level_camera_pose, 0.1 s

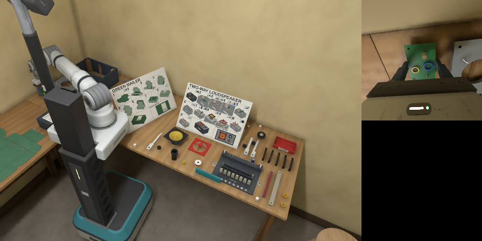R -922 1184 1533, 1 100 -1, 48 0 88, 71. Base. Camera 2012, 3 68 73, 100 -5 0
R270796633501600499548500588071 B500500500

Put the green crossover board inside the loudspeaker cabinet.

R270788633501600499549500587061
